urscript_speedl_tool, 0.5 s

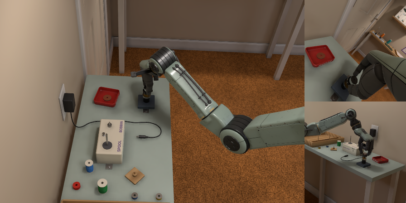R 29 957 1027, 1 100 0, -22 0 97, 16, tips 19 31 149, 20 80 150, 8 52 89, -14 48 79. Camera 1051, 4 71 70, 100 -5 0

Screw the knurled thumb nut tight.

speedl(in_tool([0.000, -0.001, -0.001, -0.01, 0.00, -1.38]), a=5)
rq_move(218)
set_thumb([0.000, 0.000, 0.000])
set_index([0.000, 0.000, 0.000])
set_middle([0.000, 0.000, 0.000])
set_ring([0.000, 0.000, 0.000])
